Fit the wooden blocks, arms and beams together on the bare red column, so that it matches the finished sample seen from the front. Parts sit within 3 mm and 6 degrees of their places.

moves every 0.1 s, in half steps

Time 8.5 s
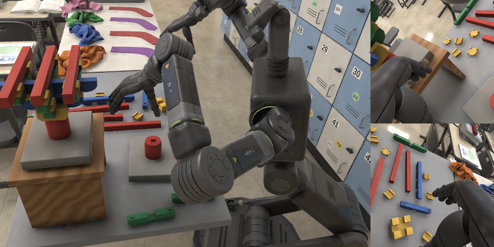C537 R500621526500600500402500521096t515488623i521606624m504606625r487607622l472604602e555594590 L473626432500600500598500480096t515512623i521394624m504394625r487393622l472396602e515612358

R503498500 L503498500
R503492500e493504501 L503490500
R506476501501500502500e482504500 L506476501e489502509
R507458499e476498496 L507456499500500503500e485494513
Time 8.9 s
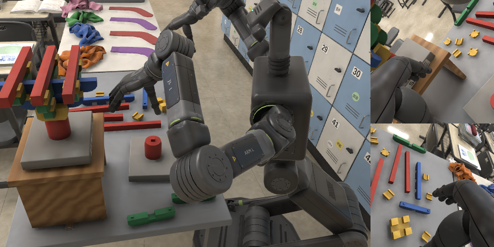C537 R500618526500600500402500521096t515488623i521606624m504606625r487607622l472604602e554595590 L473623432500600500598500480096t515512623i521394624m504394625r487393622l472396602e514612359

R507444499e476490494 L507444499e483488517
R504442499e480484491 L504440499e487478519
R503446500e485480492 L501448502e493476516
R501454502500500500500e489478493 L500454503e496472514
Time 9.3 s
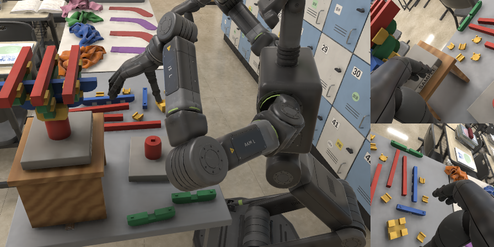C537 R501607526499600500402499521096t515488623i521606624m504606625r487607622l472604602e550591589 L474613432499600500598501480096t515512623i521394624m504394625r487393622l472396602e512608362

R500454500e492478494 L501454502e499472511
R500458500e492480494 L501456502e497474513
R500462500e490482490 L500460500e497478513
R498466501e488488492 L498466501e497482513
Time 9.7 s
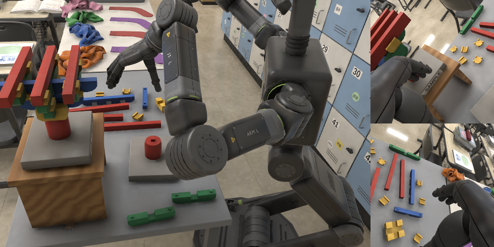C537 R500599526499600500402499521096t515488623i521606624m504606625r487607622l472604602e549587587 L473605432499600500598501480096t515512623i521394624m504394625r487393622l472396602e511603364

R498478501499500498500e486498493 L498478501499500498500e496490511
Re486510496 Le493502511
hold
hold
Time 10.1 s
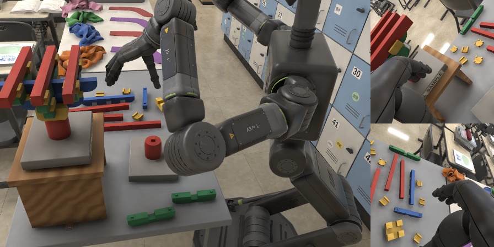C537 R500598526500600500402500521096t515488623i521606624m504606625r487607622l472604602e546588586 L473604432500600499598500480096t515512623i521394624m504394625r487393622l472396602e510603366

hold
R503496500
hold
Lr500501500
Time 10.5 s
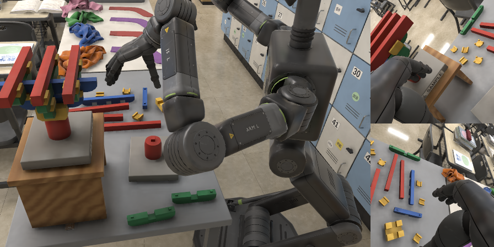C537 R500598526500600500402500521096t515488623i521606624m504606625r487607622l472604602e546588586 L473603432500600499598500480096t515512623i521394624m504394625r487393622l472396602e510603366

L501498502i501500500m501500500r500518501l500505503
Li502500500r500547490l503533506
Lm502500500r502563461l507560489
Li502500500r503546449l507559460
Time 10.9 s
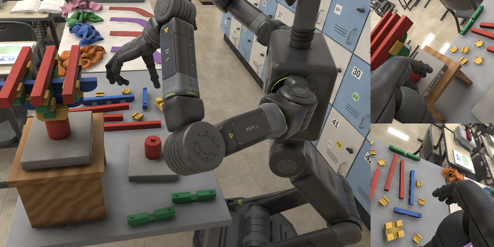C537 R500598526500600500402500521096t515488623i521606624m504606625r487607622l472604602e546588586 L473603432500600499598500480096t515512623i523395624m505394625r488440611l476429608e510603366

Lr502521459l503532455
Lr501503482l501507468
Lr500501496l500499491
Lr500499495l501499495
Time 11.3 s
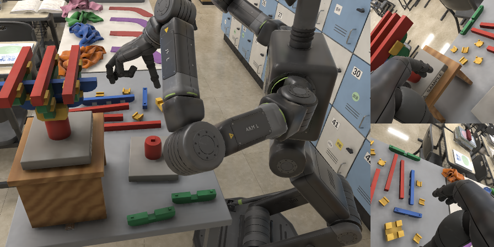C537 R500598526500600500402500521096t515488623i521606624m504606625r487607622l472604602e546588586 L473603432500600499598500480096t515512623i524395624m506394625r490460570l478462562e510603366

Rr500499500
Ri501500500m501500500r500482501l500495503 Lr500500498l501500498
Ri502500500r501452490l503467506 Lr500500499l500500499
Rm502500500r502437461l507440489
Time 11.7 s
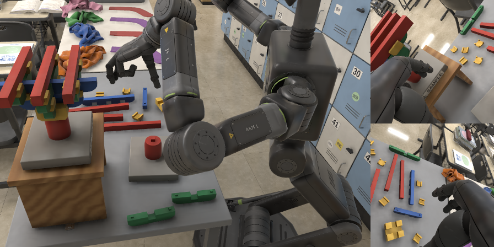C537 R500598526500600500402500521096t515488623i522605624m505606625r488573619l474585609e546588586 L473603432500600499598500480096t515512623i524395624m506394625r490460567l479461560e510603366

Ri502500500r502454449l507441460
Rr502480458l502468454
Rr501497482l501494468
Rl501501491
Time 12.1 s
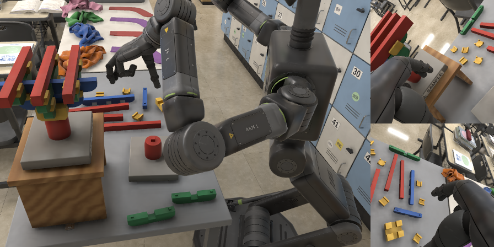C537 R500598526500600500402500521096t515488623i524605624m506606625r490540571l478538564e546588586 L473603432500600499598500480096t515512623i524395624m506394625r490460566l479461559e510603366

R503500500t500502501i500496501m500498500r500501496l501501496
R501514502500496500500m500499500r500501496e512502511
R498534504500490500500t500507502i500494502m500496501r500500496l500500497e522508521
R496556508500484500500t500502501i500499500m500497500r500500499l500500499e535512530
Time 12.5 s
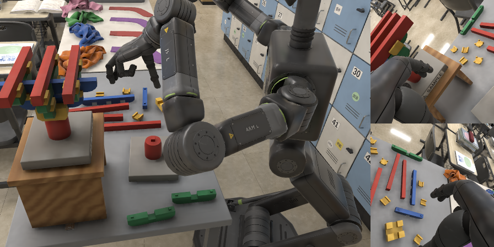C537 R499601526500600500402500518096t515490624i524601626m506605625r490540567l479539560e548588588 L473603432500600500598500480096t515512623i524395624m506394625r490460566l479461559e510603366

R493572511500480500500e538522533
R490586513500476500500
R489598515500474500500
R489608515498472501500i500501500
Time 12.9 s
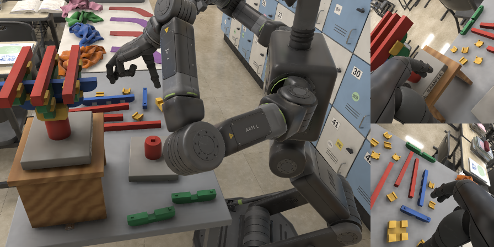C537 R497620529501600500400501501095t515491624i524601625m506602625r490540566l479539560e554596594 L473603432500600500598500480096t515512623i524395624m506394625r490460566l479461559e510603366

R487610513498470501500
R487612513498470501500
R487612513501470502500
R489612515501470502500
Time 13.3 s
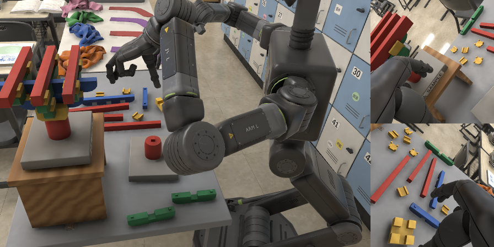C537 R494641531500600500402500481096t515492624i524602625m506602625r490540566l479539560e561609599 L473603432500600499598500480096t515512623i524395624m506394625r490460566l479461559e510603366

R486610514500470500500
R487608513498472501500
R487608513498472501500
R490600510500474503500
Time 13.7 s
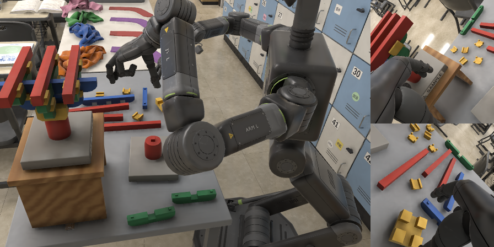C537 R491660533500600500407500464096t515491624i524602625m506602625r490540566l479539560e566619601 L473603432500600499598500480096t515512623i524395624m506394625r490460566l479461559e510603366

R492588509500476500500
R497570505500484500500
R498556504500490500500
R501532502
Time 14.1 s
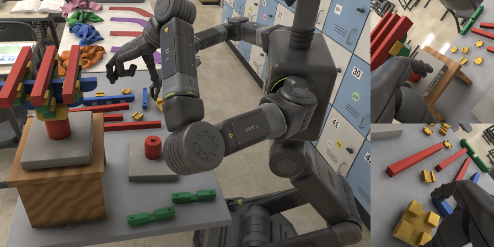C537 R490676535501600500412501453096t515491624i524602625m506602625r490540566l479539560e568625600 L473603432500600499598500480096t515512623i524395624m506394625r490460566l479461559e510603366

hold
R502498499
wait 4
R502496499
hold
hold
R503496500
hold
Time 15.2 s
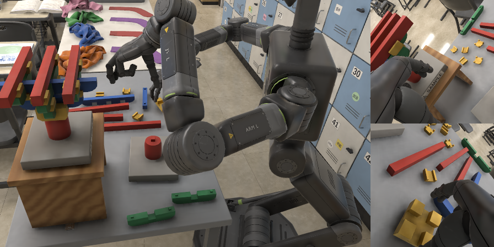C537 R490677535500600500412500453096t515491624i524602625m506602625r490540566l479539560e568625600 L473603432500600499598500480096t515512623i524395624m506394625r490460566l479461559e510603366

hold
R500520500t500506500i500495500m500495500 L508516488500508500500t500495501i500508501m500505500e521506472
R500542500t500511500i500489500m500489500 L514536476500516500500t500490501i500514501m500511500e542512450
R502552499t500512500i500488500m500488500 L521558462500526500500t500489501i500514501m500512500e562526431
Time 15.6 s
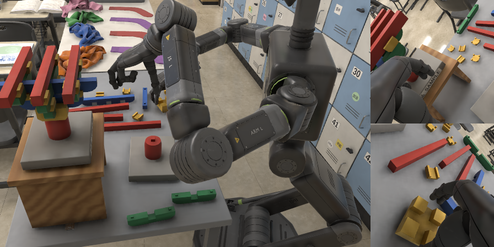C537 R490682535500600500412501453080t515499625i524594626m506595625r490540566l479539560e568627600 L474608430500600499596500473087t515505624i524405626m506401625r490460566l479461559e513604362

R502540496500500503500t500511500i500489500m500488500 L523570455503532500500t500487500i500511500m500512500
R502524499t500503500i500499500m500498500 L528584449503538500500t500488500i500511500m500512500
Rt500509500i500496500m500496500r500500498l500500499 L528590443503542500500t500487500i500511500m500512500
R503500500500500500500t500514500i499494500m500495499r500500497l501500497 L530592442500544500500t500486500i500511500m500512500
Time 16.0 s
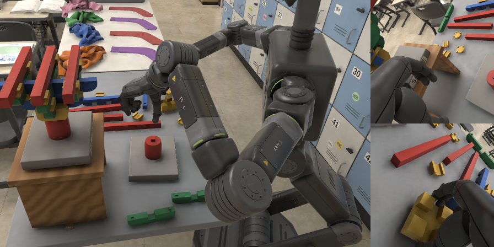C537 R490686535499600500412499453067t515506624i524588626m506589625r490540566l479539559e568629600 L479624420500600500586500449058t515490624i524419626m506416625r490460566l479461559e530611347

Rt500516499i499492500m500492499 L528594443500544500500i500505500m500506500
Ri499492500m500492499r500500497 L529594445500544500500t500497500i500504500m500505500
Ri500491500m500492499r500500497l501500498 L529594445501544502500t500498500m500504500
Rl500500498 L528592443501542502500t500498500i500503500m500503500r500500499
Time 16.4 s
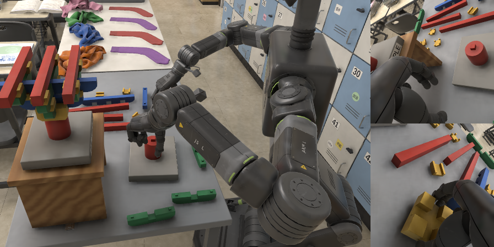C537 R490686534500600500412500453065t515507624i524587625m506588625r490540562l479539556e568629600 L484643409500600500568500427045t515484624i524424626m506423625r490460566l479461559e552608337

R500494500i500492500r500500497l500500498 L527592444500542500500t500499500i500500499
R499480496t501515500r500500497l500500498 L527594444500544500500t500499500
R497462487 L525596446500544500500i500499500
R496450467500504500500r500501497l500501498e474484493 L522592451501542502500
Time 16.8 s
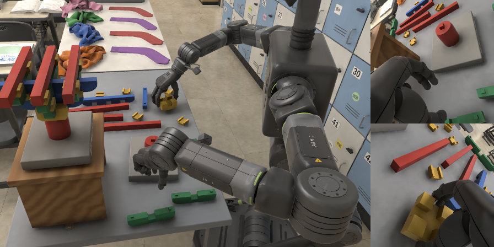C537 R490682533499600500412499453065t515507625i524587625m506588625r490540559l479539554e567628599 L489661398500600501545501411044t515482624i524424625m506424625r490460566l479461559e562603335

R496446441500508500500 L519586461500536500500
R492448415500512500500 L514576473500528500500
R491450398500514500500t501515499r499501499l500501499 L508560485498518501500
R491454388500516500500 L505534493
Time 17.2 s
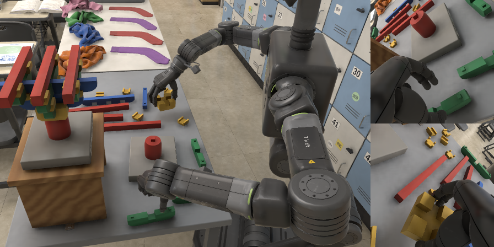C537 R488674519500600500409500459065t515507625i524587625m506588625r490541557l479541552e556628594 L492674393500600501530501405044t515482624i524424625m506424625r490460566l479461559e562604335

R491456386500516500500e400500427 L502512499
R490456384500516500500r500502499l500501499e401494418 L501500502500500500500
R489456387500516500500e405490407
R491458386500516500500e410488398
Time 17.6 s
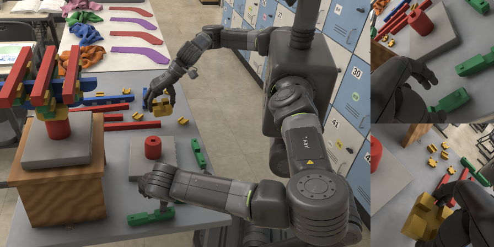C537 R486665494500600500404500470065t515507625i524587625m506588625r490543556l478542551e537627579 L492676393500600501529501404044t515482624i524424625m506424625r490460566l479461559e561604335

R492456384500516500500e417484390
R492458384500516500500e426480382
R491456386498516501500e437476380
R491460388498516501500
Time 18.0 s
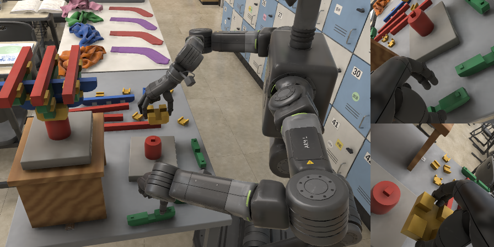C537 R484657471500600500402500481065t515507625i524587625m506588625r490543556l478542551e523624557 L492676393500600501529501404044t515482624i524424625m506424625r490460566l479461559e561604335

R492466393500514503500
R493484404501512502500
R495502421500510500500e480480413
R499520452500508500500e488474448
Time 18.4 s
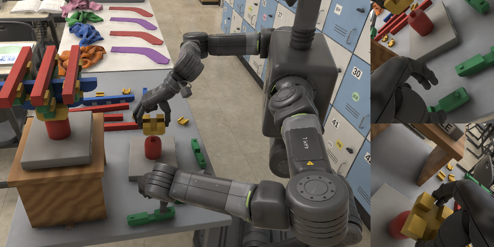C537 R483655454500600500401500489065t515507625i524587625m506588625r490543556l478542551e517620536 L492676393500600501529501404044t515482624i524424625m506424625r490460566l479461559e561604335

R499528477498506501500e494474477
R502520496e498482491
Re500494497
hold
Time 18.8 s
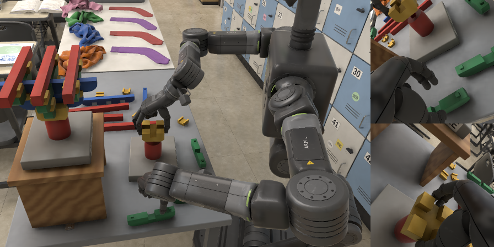C537 R483659452499600500400499491065t515507625i524587625m506588625r490543556l478542551e516616534 L492676393500600501529501404044t515482624i524424625m506424625r490460566l479461559e561604335

R501498502
hold
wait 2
R501498504 L503494503
Rt502515499i499492500
